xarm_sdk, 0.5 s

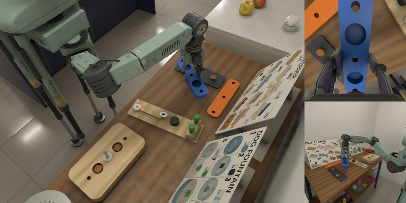R 672 211 954, 1 0 -100, -57 -82 -1, 56. Base. Camera 993 -408 1689, -41 45 -80, 80 59 -8
arm.set_servo_cartesian([671.5, 211.2, 954.4, -179.4, -0.5, -35.1])
arm.set_gripper_position(394)
base.move(0.0, 0.0, 0.0)

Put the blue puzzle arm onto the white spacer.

arm.set_servo_cartesian([651.2, 85.4, 967.2, -179.8, -0.1, -52.7])
arm.set_gripper_position(325)
